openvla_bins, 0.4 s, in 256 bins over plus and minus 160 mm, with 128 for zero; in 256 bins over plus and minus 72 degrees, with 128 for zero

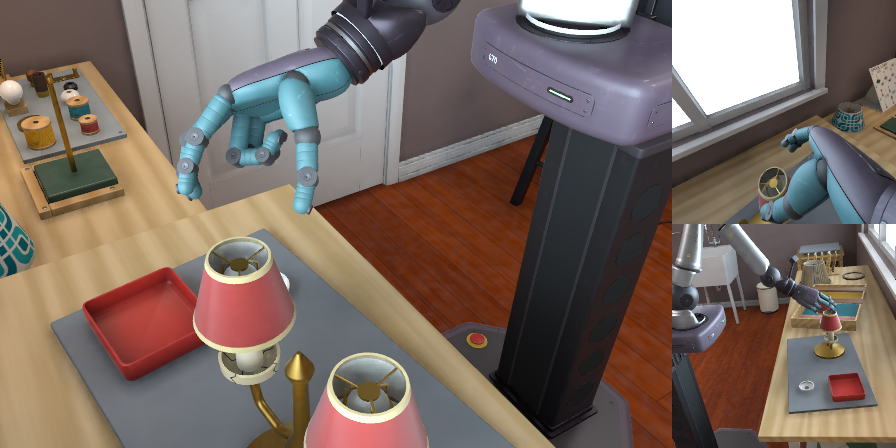R -75 -29 549, -18 97 -14, -97 -15 19, 84, tips 15 -3 124, 24 96 126, 6 96 125, -10 40 66, -22 39 60. Base. Camera 608, 0 -80 -60

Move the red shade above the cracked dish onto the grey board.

127 137 131 128 128 128 221 128 128 128 128 128 128 128 128 128 128 128 128 128 128 128 128 128 128
